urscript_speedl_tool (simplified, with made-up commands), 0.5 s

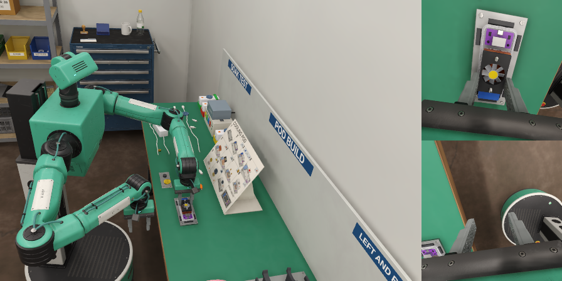R -178 1055 980, 1 100 0, -97 1 -23, 55. L -8 1121 1214, 0 100 0, -98 0 -22, 41. Base. Camera 1167, 5 54 84, 100 -10 0

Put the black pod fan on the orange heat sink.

right: speedl(in_tool([0.000, 0.000, 0.000, 0.00, 0.00, 0.00]), a=5)
right: rq_move(127)
left: speedl(in_tool([0.001, -0.001, 0.001, 0.00, 0.00, 0.00]), a=5)
left: rq_move(127)
set_base([0.000, 0.000, 0.000])
